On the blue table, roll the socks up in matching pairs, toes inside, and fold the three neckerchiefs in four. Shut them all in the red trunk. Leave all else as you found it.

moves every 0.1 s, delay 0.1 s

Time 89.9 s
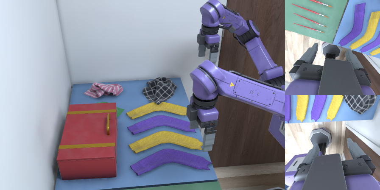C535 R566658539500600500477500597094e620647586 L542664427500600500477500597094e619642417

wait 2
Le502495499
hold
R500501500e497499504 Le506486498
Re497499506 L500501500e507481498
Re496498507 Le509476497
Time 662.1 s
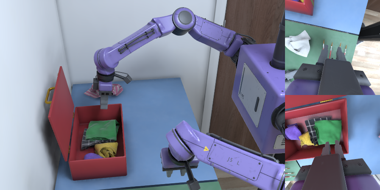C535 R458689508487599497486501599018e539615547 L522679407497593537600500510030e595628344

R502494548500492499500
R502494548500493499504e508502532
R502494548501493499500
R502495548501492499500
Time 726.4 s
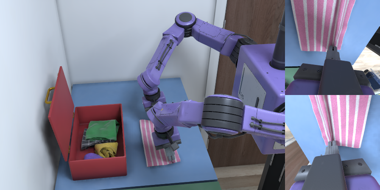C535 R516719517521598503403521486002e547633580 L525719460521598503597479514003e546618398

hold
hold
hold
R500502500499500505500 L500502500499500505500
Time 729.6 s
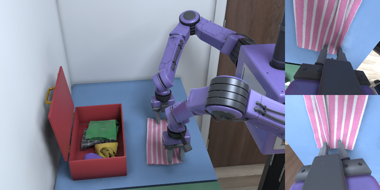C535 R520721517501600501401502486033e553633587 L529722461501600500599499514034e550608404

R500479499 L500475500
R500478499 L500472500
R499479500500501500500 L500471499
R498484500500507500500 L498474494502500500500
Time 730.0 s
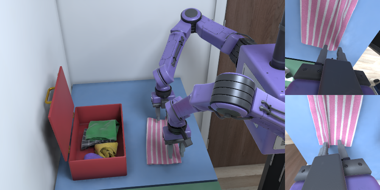C535 R520715517501600501401501486033e555630587 L529714461501600500599499514034e554604401

R497490500500514500503 L496477489503501500500
R495495500500520500500e499497499 L495480483505501501500e511497468
R494498499500523500504 L495481481505501501500e512499466
R494499499500524500500 L494481481505501501500
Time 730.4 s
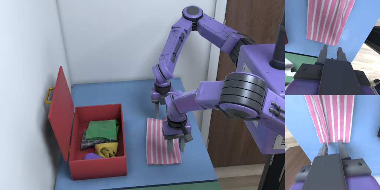C535 R519712517501600501400501501037e555629587 L528706457501600504599499513034e557602392

R494499500500524501500 L494481481505501501500
R494498500500524501500 L494481481505501501500
R494498500500524501503 L494482481505501501500
R494498499500524501500 L494482481505501501500
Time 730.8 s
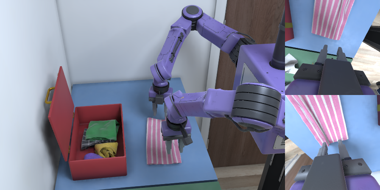C535 R517711517501600500404501527040e555627586 L526700451500600509599499512034e562602382

R494499500500523500500 L494482481505502501500
R494499500500523500500e498497497 L494481481505502501500
R494498500500523500500 L494481481505501501500
R494499500500524501500 L495483476505501500500
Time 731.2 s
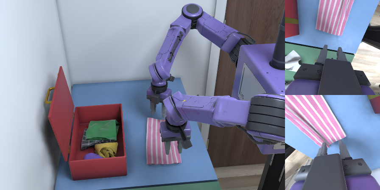C535 R515711517500600500414500551040e554625585 L524694445499599515599500510034e568603373

R494500500500524501503 L497484470506500500500
R494501500500524500500 L498485465506500500500
R494501499500523500503 L499486464506500501500e529519463
R495501499500523500500 L499486463506500501500
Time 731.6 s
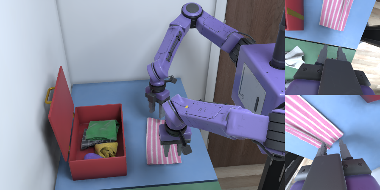C535 R513711517500600500428500570043e554624584 L523690437498598521600499510034e574606365

R495501500500523500500e498497496 L498486463506500501500
R494501500500524500500e497497495 L498486463506500500500
R494501500500524500500e497497495 L498486464506500500500
R494501500500524500500e498496496 L499486464506500500500
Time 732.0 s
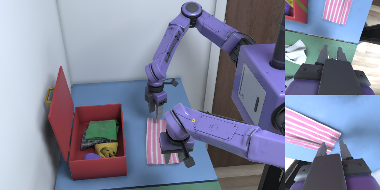C535 R511711517500600500451500587044e553622582 L522685424497596529600500510034e586615352

R495501501500523500503 L499486463506500500500
R495501501500523500500 L499486463506500500500
R495501500500522500500 L499487465505500500500
R496501500500516501500 L499490475504500501500
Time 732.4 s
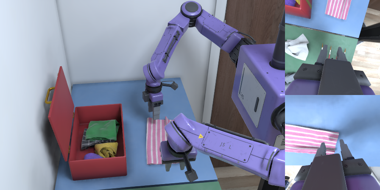C535 R510712517500600500476500597047e552621580 L522680412497594535599499510034e594622346

hold
R499500500500504500500
hold
hold
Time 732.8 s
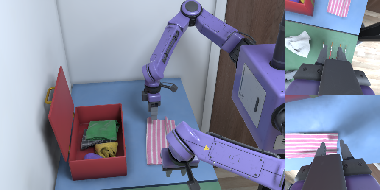C535 R509712517500600500486500599047e552620579 L522678407496592538600500510034e596624345

hold
hold
R500500500
L500500500
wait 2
R502500499500492500495
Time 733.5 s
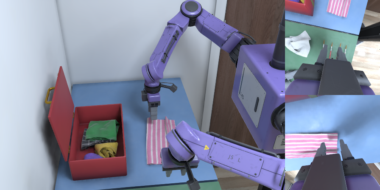C535 R509712517500600500487500599047e552620579 L522678407496593538600500510034e596624345

R504501499500485500490
R505501499500479500500e501507505
R505502499500477500495e501508506
R505502499500476500500e501508506
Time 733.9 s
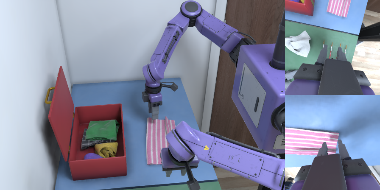C535 R510712517500600500472500596032e552621580 L522678407496593538600500510034e596624345

R506502498500476500495e500507504
R506501498500476500500e500506503
R506501498500476500494e501506504
R505501498500476500500
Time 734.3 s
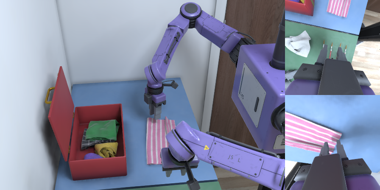C535 R512713516500600500445500583021e552623581 L522678407496593538600500510034e596624345

R506502499500476500497
R505503499500477500500
R504504498499477499497
R503504497499477499500
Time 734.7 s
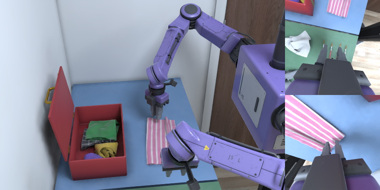C535 R513714516500600500425500566015e552625582 L522678407496593538600500510034e596624345

R503505497499477498497
R503505498500477498500e497509501
R504505498500477498497
R503505498499477499500
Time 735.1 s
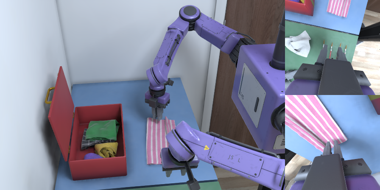C535 R514715515502600500411502545009e551628582 L522678407496593538600500510034e596624345

R503505498499477499500
R503506498499477499500
R504505498499477498497
R504505498499477498500
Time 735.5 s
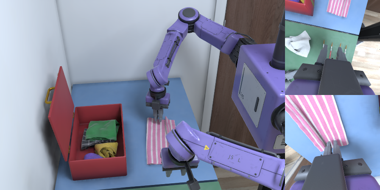C535 R515717514504600499402504521002e551629582 L522678407496593538600500510034e596624345

R504505498500478498500e497509500
R503507498500484499500e497508499
R502509499
R502511499
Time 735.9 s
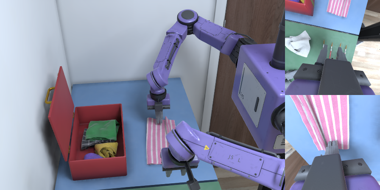C535 R516719514506600500400506501002e550632582 L522678407496593538600500510034e596624345

R501511500
R501509500
hold
hold
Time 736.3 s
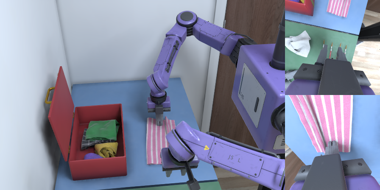C535 R517722514506600500400506500002e549633582 L522678407496593538600500510034e596624345

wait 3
R500501500
hold
R500502500
R501502500
R503502500
R505502500500500500509
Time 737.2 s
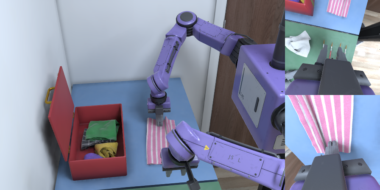C535 R517722513505600500400505501002e549633582 L522678407496593538600500510034e596624345

R507501500
R507501501500500500508
R507501501
R507502501500500500509
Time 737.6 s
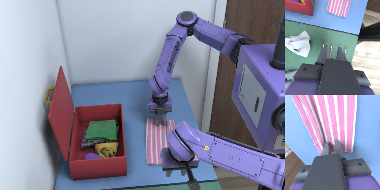C535 R519722513505600500400505500019e550633582 L522678407496593538600500510034e596624345

R507501500
R507502500500500499508
R507501501
R507502501500500500508
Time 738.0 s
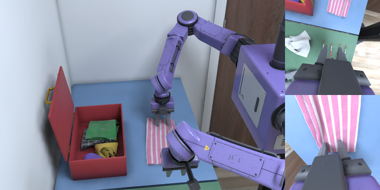C535 R520722513505600500400505500036e550633583 L522678407496593538600500510034e596624345

R507501501
R507502500500500500508
R507501500500500500500
R507501500500500500508
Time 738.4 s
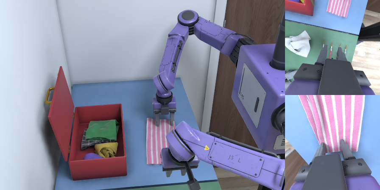C535 R522722513504600500400504500052e551632584 L522678407496593538600500510034e596624345

R507501500
R506502501500500500508
hold
hold
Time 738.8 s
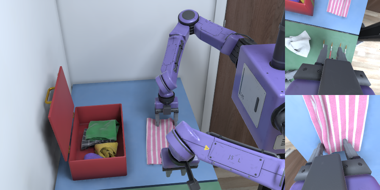C535 R525722513503600500400503500068e551632584 L522678407496593538600500510034e596624345

hold
R501501500
hold
R501502500
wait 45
R501496500
R501490500500500499494
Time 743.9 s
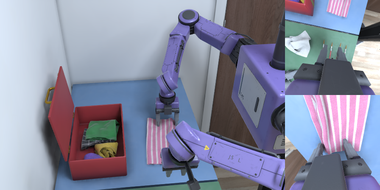C535 R525722513503600500400503500068e552632584 L522678407496593538600500510034e596624345

R500482500
R499477500500501500500
R499481501500508500500
R498488502500515500500
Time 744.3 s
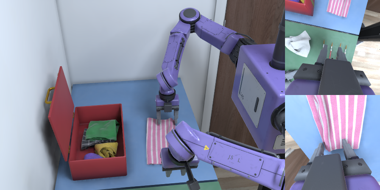C535 R525717513503600500400503501062e553629585 L522678407496593538600500510034e596624345

R497494503500521500500
R496496503500523501497e503497502
R495496503500524501500
R495496503500524501500
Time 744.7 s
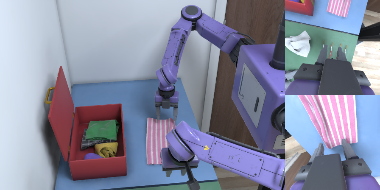C535 R524715514503600499403503523059e554627586 L521678407496593538600500510034e596624345

R496497504500524501500
R496497504501524501497
R496497504501524501500
R495497503501524501500e502495501
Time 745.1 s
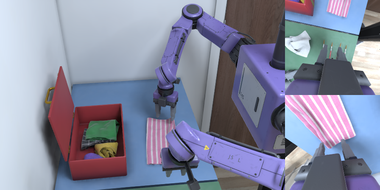C535 R522713515502600499412502547056e555625586 L522678407496593538600500510034e596624345

R496497503500524501500e502497500
R496497503500524501500e502497500
R496498503500524500500e501496499
R496499503500524500496e501496499
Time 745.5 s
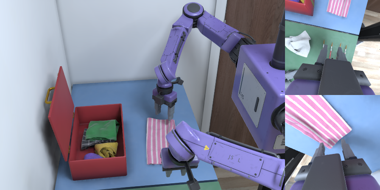C535 R521712516500600499428501569056e556624586 L522678407496593538600500510034e596624345

R496500503500524500500e501496499
R496501503500524500500e501496499
R497501503500524500500e500496498
R497501503500524500500
